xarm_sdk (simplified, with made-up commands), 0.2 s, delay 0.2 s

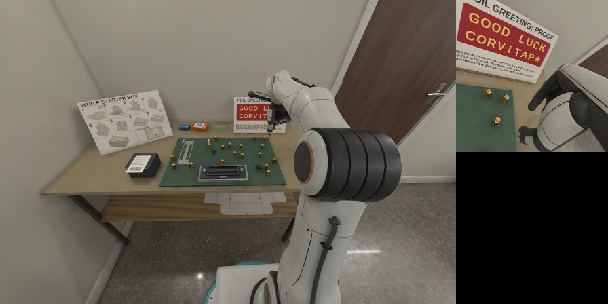R 714 -113 165, 1 0 -100, 85 -53 1, 21, tips 22 36 176, 22 95 178, 9 61 105, -14 57 94, -30 56 85. Base. Head -3 40. Camera 26 152 590, 77 -3 -64, -4 -100 0
arm.set_servo_cartesian([713.6, -113.2, 165.5, 179.4, -0.1, 58.0])
arm.set_gripper_position(130)
arm.move_thumb(21.7, 36.4, 176.4)
arm.move_index(22.0, 95.5, 178.1)
arm.move_middle(8.5, 61.5, 105.2)
arm.move_ring(-14.2, 56.7, 94.1)
arm.move_little(-30.0, 55.6, 84.6)
base.move(0.0, 0.0, 0.0)
head.move(-2.5, 39.9)

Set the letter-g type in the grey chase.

arm.set_servo_cartesian([770.6, -114.3, 126.9, 178.5, -0.4, 48.6])
arm.set_gripper_position(102)
arm.move_thumb(21.5, 35.8, 176.4)
arm.move_index(21.9, 94.4, 178.1)
arm.move_middle(8.5, 62.6, 105.3)
arm.move_ring(-14.1, 57.7, 93.7)
arm.move_little(-30.0, 54.6, 84.6)
base.move(0.2, 0.0, 0.0)
